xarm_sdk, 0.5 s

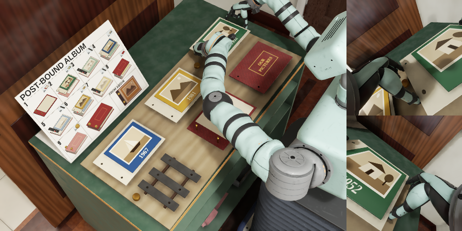R 605 -397 58, 0 24 -97, 100 0 0, 57, tips 12 -7 104, 13 88 104, 6 36 62. L 607 -172 58, 1 -24 -97, -100 0 -1, 53, tips 13 8 103, 13 -78 107, 5 -37 62. Base. Camera -5 711 1226, 38 -42 -82, -80 -60 -6
right.set_servo_cartesian([605.1, -396.7, 57.9, -179.9, -13.8, 89.9])
right.set_gripper_position(599)
right.move_thumb(11.9, -7.2, 104.0)
right.move_index(13.1, 88.3, 104.1)
right.move_middle(5.7, 36.1, 62.0)
left.set_servo_cartesian([606.9, -171.7, 57.5, -179.6, -14.0, -90.0])
left.set_gripper_position(554)
left.move_thumb(13.0, 7.8, 103.3)
left.move_index(13.2, -77.8, 106.6)
left.move_middle(5.5, -36.9, 62.5)
base.move(0.0, 0.0, 0.0)

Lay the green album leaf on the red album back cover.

right.set_servo_cartesian([561.4, -329.7, 65.6, -180.1, -14.0, 90.1])
right.set_gripper_position(618)
right.move_thumb(18.9, -9.2, 104.1)
right.move_index(16.1, 89.1, 104.2)
right.move_middle(5.7, 36.1, 61.9)
left.set_servo_cartesian([561.0, -109.1, 64.8, -179.7, -14.1, -90.1])
left.set_gripper_position(502)
left.move_thumb(18.1, 4.2, 104.1)
left.move_index(15.2, -75.3, 106.6)
left.move_middle(5.7, -36.9, 62.6)
base.move(0.1, 0.0, 0.0)
